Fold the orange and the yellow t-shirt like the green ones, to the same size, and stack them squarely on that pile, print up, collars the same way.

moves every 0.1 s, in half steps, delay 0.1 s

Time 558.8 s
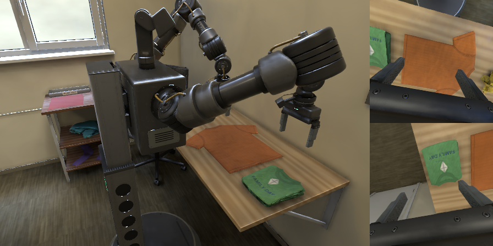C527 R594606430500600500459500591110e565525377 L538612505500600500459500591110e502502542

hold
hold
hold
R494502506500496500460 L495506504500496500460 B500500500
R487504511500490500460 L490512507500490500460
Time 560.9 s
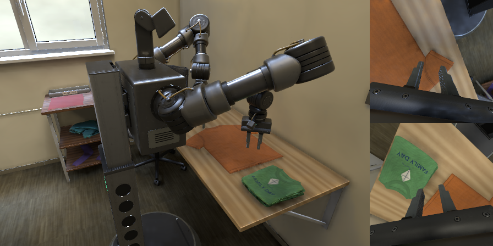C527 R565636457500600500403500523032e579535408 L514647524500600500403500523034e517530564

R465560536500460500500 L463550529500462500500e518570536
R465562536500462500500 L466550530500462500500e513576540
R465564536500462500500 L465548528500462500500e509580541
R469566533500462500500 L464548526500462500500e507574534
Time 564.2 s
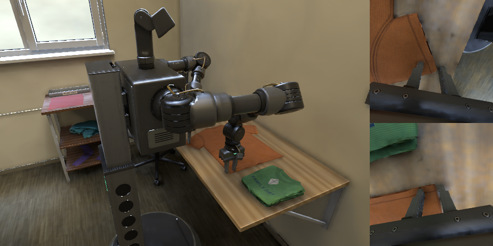C527 R550679474501600500408501460032e583572439 L496679538500600500409501460034e518574584

R500504500501500502497 L500502500499500503497
hold
R497504499501500502497 L497504499500500500497
L497504499500500500500
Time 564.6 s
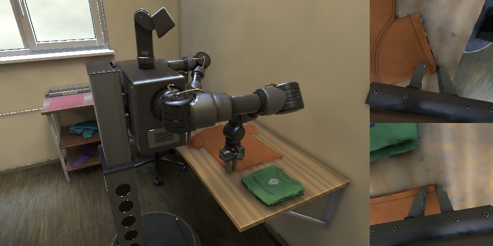C527 R550679474500600500408501460026e584572439 L497679538500600500409500460028e518574585

R497504499498500501497 L497502499499500503497
hold
R497504499498500501497 L498504501500500500497
L498504501500500500500
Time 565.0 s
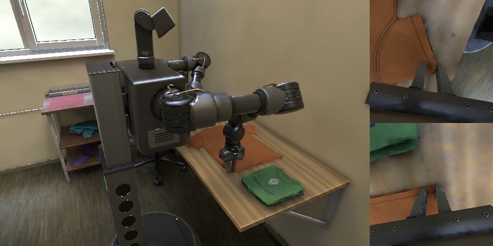C527 R550679474501600500408501460020e583572439 L497679538500600500408500460022e518574585

R499504498501500502497 L497502499501500502497
hold
R497504499499500503497 L500504500499500503497
hold
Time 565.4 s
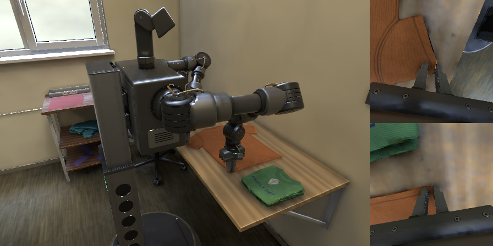C527 R550679474501600500408501460015e583572439 L496679538500600500408501460017e519574584

R497504499500500500497 L500502500500500500497
hold
R499504498501500502497 L497504499500500500497
hold
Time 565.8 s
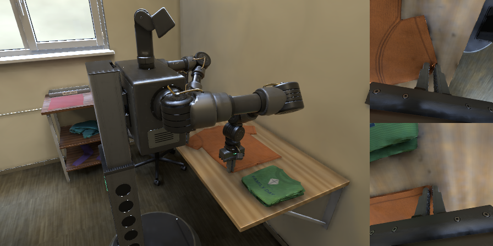C527 R550679474501600500408501460008e583572439 L497679538500600500408501460011e518574584

L498502501501500502497
R497504499498500501500
L500504500
R499504498498498501508
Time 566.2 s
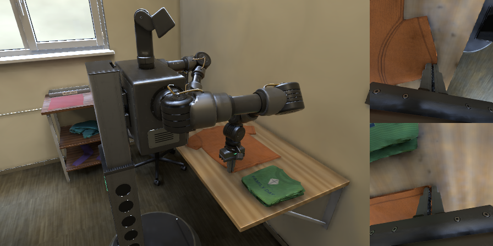C527 R550679474500600500408500460005e583572439 L496679538500600501408500460002e518574584

hold
hold
R499504498500500500508
hold
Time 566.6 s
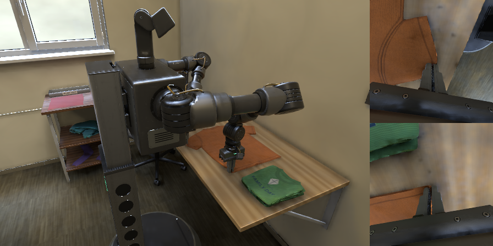C527 R550679474500600500409500459005e583572439 L496679538500600501408500460002e519574584

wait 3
R500504500498500501490
L500502500
R499500498499500503500 L500496500498500501500
R499496498 L500488500e492498515
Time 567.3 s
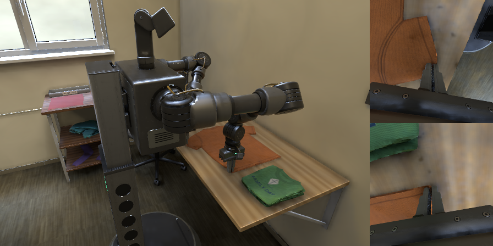C527 R550679474501600500409500459004e583572439 L496679538500600501408500460002e519574584

R499494498499500504500 L500480500499500503500e491494518
R500490500 L500476500e492492513
R501488502499500503500 L504472501499500503500e489486518
R500488500497500505500 L505470503499500503500e486488521
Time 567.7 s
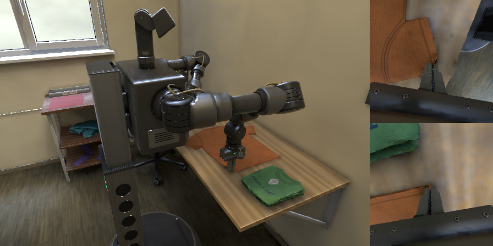C527 R550678474498600499409498459004e584571438 L497675538499600500408499460002e517573587

R503486503497500505500 L510464505499500504500
R505486503498500507500 L513462506497500505500
R508484504498500507500 L519456507497500505500
R508484504496500508500 L522454510497500505500
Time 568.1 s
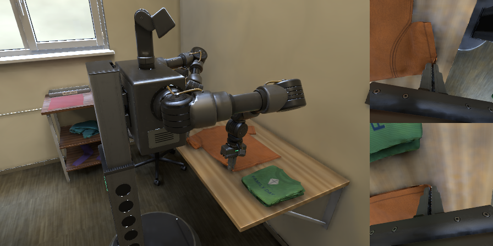C527 R551674474494600498409494460004e584568436 L499667539496600498409496460002e512564592

R509482503496500508500 L530454514497500505500
R512482505496500508500 L537454516497500505500
R514484506496500508500 L542458518498500507500
R517486507495500510500 L546460519498500507500
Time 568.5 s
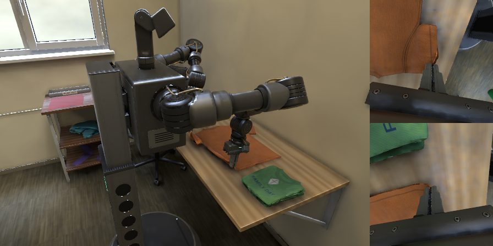C527 R552671475489599495409488460004e584566435 L504659542493600497409492460002e508557595

R518488509497500509500 L549466522497500505500
R518488509497500509500 L552470525497500505500e483468506
R520490508496500508500 L557476526497500505500
R521490508496500508500 L559480525497500505500
